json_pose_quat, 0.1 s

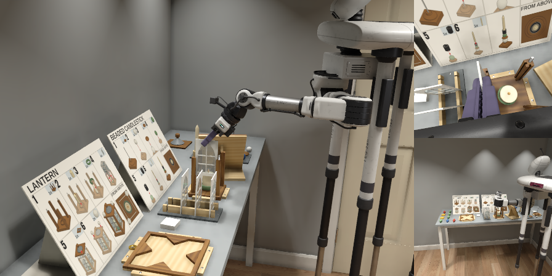R 734 100 217, 61 -22 -76, -34 -94 0, 2. Base. Camera 923 1584 672, -13 -95 -28, -99 12 3
{"arm": {"position": [0.734, 0.100, 0.217], "rotation": [0.058, 0.924, -0.161, 0.341], "gripper": 0.002}, "base": [0.000, 0.000, 0.000]}

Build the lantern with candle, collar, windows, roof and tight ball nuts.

{"arm": {"position": [0.733, 0.100, 0.179], "rotation": [0.058, 0.925, -0.161, 0.341], "gripper": 0.000}}
